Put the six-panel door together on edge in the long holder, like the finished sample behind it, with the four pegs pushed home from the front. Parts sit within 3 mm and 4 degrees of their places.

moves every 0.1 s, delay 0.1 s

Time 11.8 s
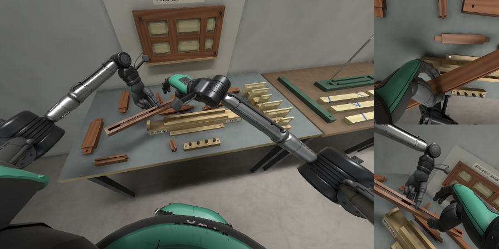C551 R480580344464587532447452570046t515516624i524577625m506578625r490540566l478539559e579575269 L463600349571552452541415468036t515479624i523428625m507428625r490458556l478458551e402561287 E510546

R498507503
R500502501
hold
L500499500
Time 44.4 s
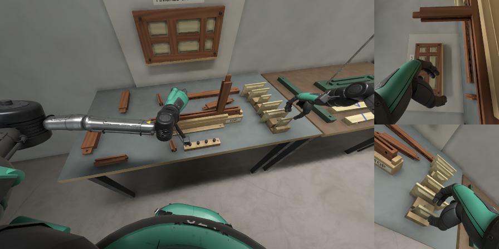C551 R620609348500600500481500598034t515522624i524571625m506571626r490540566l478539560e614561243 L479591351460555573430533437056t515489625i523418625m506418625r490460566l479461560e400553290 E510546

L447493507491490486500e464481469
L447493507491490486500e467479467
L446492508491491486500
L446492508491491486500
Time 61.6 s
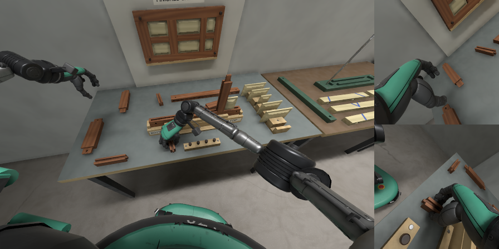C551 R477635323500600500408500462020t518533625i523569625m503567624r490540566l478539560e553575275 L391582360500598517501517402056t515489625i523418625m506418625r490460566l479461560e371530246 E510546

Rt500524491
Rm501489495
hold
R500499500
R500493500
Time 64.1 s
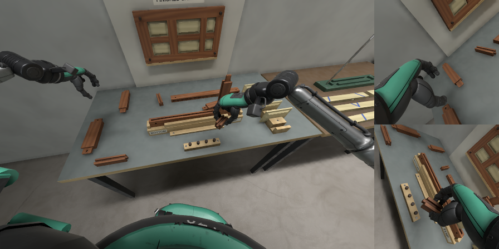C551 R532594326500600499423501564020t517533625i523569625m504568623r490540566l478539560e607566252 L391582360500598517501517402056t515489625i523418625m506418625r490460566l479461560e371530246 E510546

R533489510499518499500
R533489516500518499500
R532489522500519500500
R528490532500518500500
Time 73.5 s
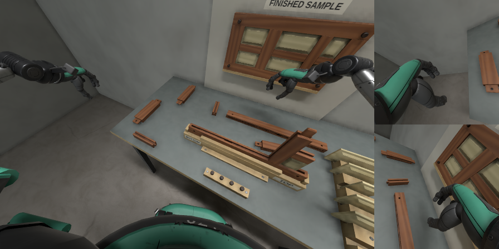C551 R593587361494598516466483592042t515518625i523575625m506575625r490540566l478539560e610560247 L391582360500598517501517402056t515489625i523418625m506418625r490460566l479461560e370530248 E510546

B506492522
B503496511
hold
hold
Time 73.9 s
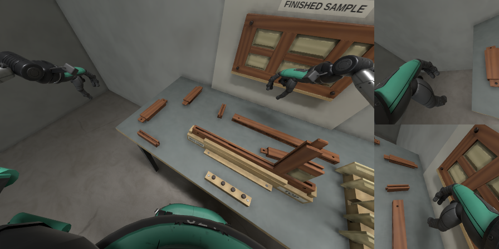C551 R593587361494598516466483592042t515518625i523575625m506575625r490540566l478539560e610560250 L391582361500598517501517402056t515489625i523418625m506418625r490460566l479461560e370530246 E510546

hold
hold
hold
E496499
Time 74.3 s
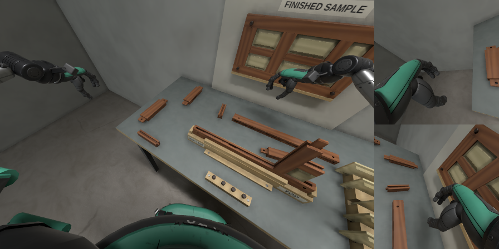C551 R593587361494598516466483592042t515518625i523575625m506575625r490540566l478539560e611560250 L391582361500598517501517402056t515489625i523418625m506418625r490460566l479461560e371530246 E510546

E476497
E445493
E413488
E395486
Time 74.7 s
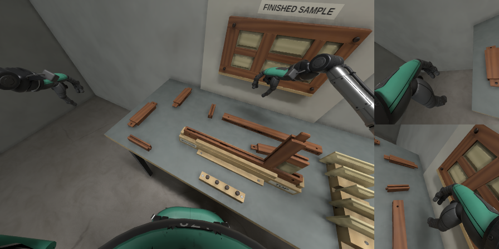C550 R575588372492598515454483587042t515518625i523575625m506575625r490540566l478539560e607560264 L375583345498598517514517403056t515489625i523418625m506418625r490460566l479461560e369530229 E502545

E396486
E419489
hold
hold
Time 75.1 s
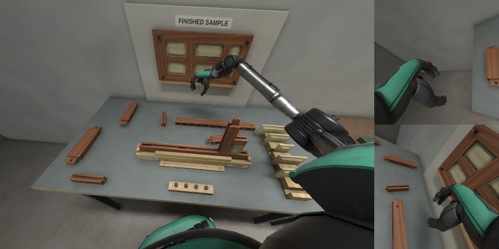C546 R510589390486598511423483561042t515518625i523575625m506575625r490540566l478539560e582562304 L337584286491598515552517416056t515489625i523418625m506418625r490460566l479461560e378532177 E479541

hold
hold
hold
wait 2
L502501506500498500500t500505499i500495500m500495500
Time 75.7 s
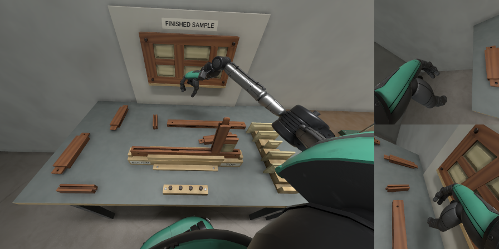C546 R503589390486598510420483558042t515518625i523575625m506575625r490540566l478539560e579562307 L335585278491598515555517419056t515489625i523418625m506418625r490460566l479461560e381532172 E476541

L504504513500495499500t500511499i500489500m500489500
L508508525499491498500t500513500i500487500m500487500
L511512535499488498500
L514515543498485498500
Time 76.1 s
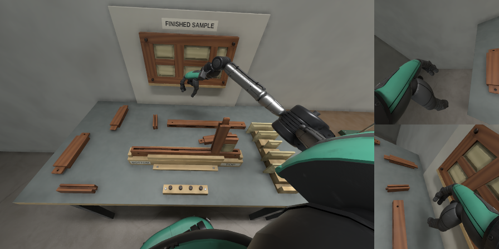C546 R503589390486598510420483558042t515518625i523575625m506575625r490540566l478539560e578562308 L337587286491599513563515424080t515501624i524406625m506406625r490460566l479461560e378534177 E476541

L516518545498482497500
L518520544499482497500
L518522540499482498500
L518525536498482498500
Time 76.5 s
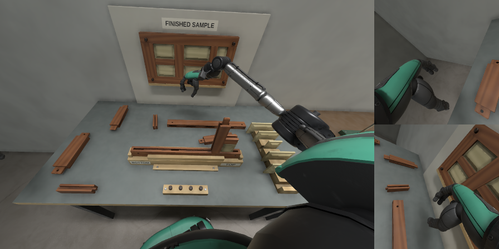C546 R503590390486598510420483558042t515518625i523575625m506575625r490540566l478539560e579562307 L344595305493599509581511442084t515503624i523404625m506404625r490460566l479461560e375542198 E476541

L519527533498482497500
L520528529498482497500e512513548
L520529526498482497500
L520530522499482498500
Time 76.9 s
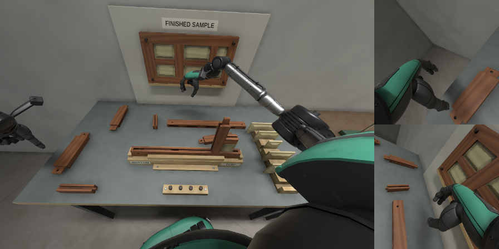C546 R503589390486598510420483558042t515518625i523575625m506575625r490540566l478539560e579562307 L352607318495600504594506466084t515503624i523404625m506404625r490460566l479461560e378549220 E476541

L520532519499482497500
L519531515498483497500
L517528511498485498500
L512521507499490499500
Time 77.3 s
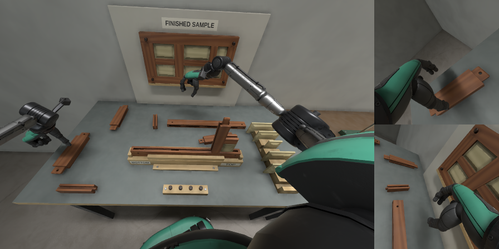C546 R503589390486598510420483558042t515518625i523575625m506575625r490540566l478539560e579562307 L360619325499600501599501489084t515503625i523404625m506404625r490460566l479461560e387556237 E476541

L508513503500494499500
L504506501
L501501500500499500500
hold
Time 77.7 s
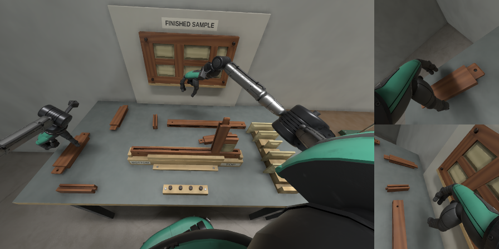C546 R503589390486598510420483558042t515518625i523575625m506575625r490540566l478539560e579562307 L364626327500600500600500500084t515503624i523404625m506404625r490460566l479461560e393559243 E476541

hold
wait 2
L499499500
hold
hold
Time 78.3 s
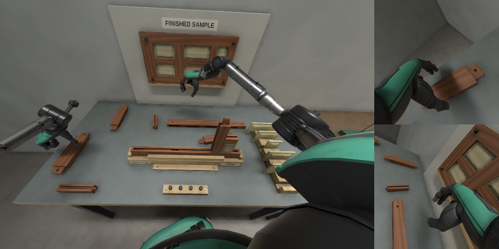C546 R503589390486598510420483558042t515518625i523575625m506575625r490540566l478539560e579562307 L363625327500600500600500500084t515503624i523404625m506404625r490460566l479461560e393559243 E476541

hold
L500506500
L500513500
L501519499
L501521499
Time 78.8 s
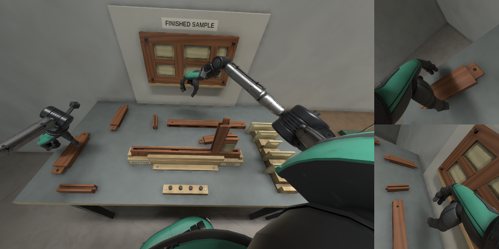C546 R503589390486598510420483558042t515518625i523575625m506575625r490540566l478539560e579562307 L363628328500600500600500500084t515503625i523404625m506404625r490460566l479461560e394560244 E476541

L500520500
L500515500
L501509500
hold
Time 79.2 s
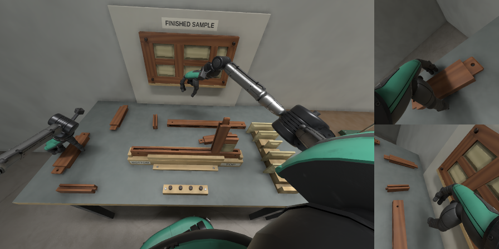C546 R503589390486598510420483558042t515518625i523575625m506575625r490540566l478539560e579562307 L364636327500600500600500500084t515503625i523404625m506404625r490460566l479461560e397563245 E476541

hold
hold
Lt502490501i498508501m498508500
Lt502484502i499508501m497506501
Lt501485502i501508501m497506501
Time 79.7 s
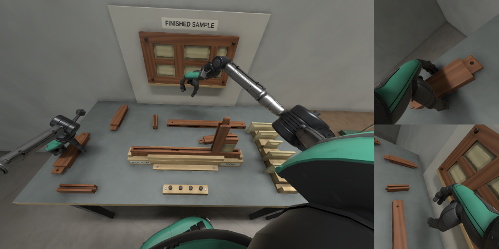C546 R503589390486598510420483558042t515518625i523575625m506575625r490540566l478539560e579562307 L364637327500600500600500500080t515500625i523406625m505406625r490460566l479461560e397564245 E476541

Lt501484500i502508500m499508499
Lt501484499i501508500m500508499
Lt501484499i500508500m500508499
Lt500484499i501508500m500508499
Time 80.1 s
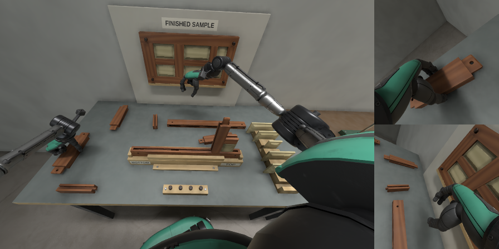C546 R503589390486598510420483558042t515518625i523575625m506575625r490540566l478539560e579562307 L364637327500600500600500500055t517485626i524415626m503414625r490460566l479461560e397564245 E476541

Lt499484499
Lt497483498
hold
Lt499484498
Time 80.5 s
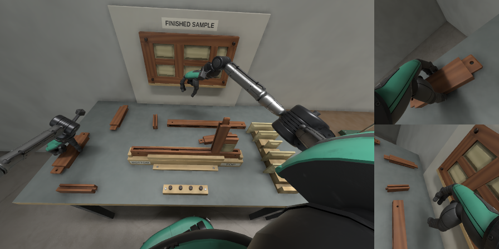C546 R503589390486598510420483558042t515518625i523575625m506575625r490540566l478539560e579562307 L364637327500600500600500500054t516484627i525415626m503415625r490460566l479461560e397564245 E476541

Lt501484498i499508500
hold
hold
L500493500e497494500
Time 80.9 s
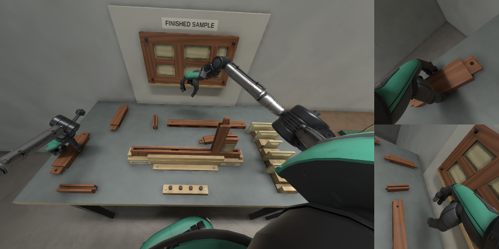C546 R503589390486598510420483558042t515518625i523575625m506575625r490540566l478539560e579562307 L364637327500600500600500500054t515484627i525415626m503415625r490460566l479461560e397564245 E476541

L500485499500501501500
L503473497501504503500
L506466494501507507500
L508467491502511510500
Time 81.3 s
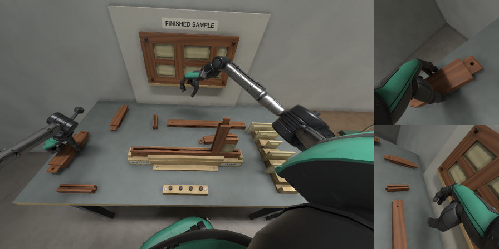C546 R503590390486598510420483558042t515518625i523575625m506575625r490540566l478539560e579562307 L364632327498600501600502498054t515484627i525415626m503415625r490460566l479461560e393561243 E476541

L510474489503513512500
L511478489503514512500
L511479489503514512500
L511479490503514512500e487490479
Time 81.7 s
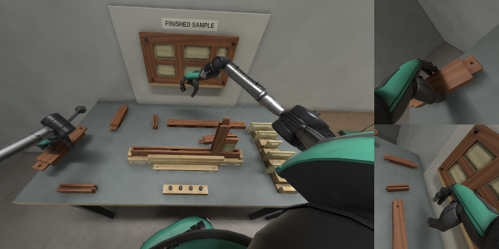C546 R503590390486598510420483558042t515518625i523575625m506575625r490540566l478539560e579562307 L367620324484599506597517482054t515484627i525415626m503415625r490460566l479461560e385557232 E476541

L512480490503513512500e489490481
L512481491503513512500e491492482
L512482491503514513500
L513482492503514513500
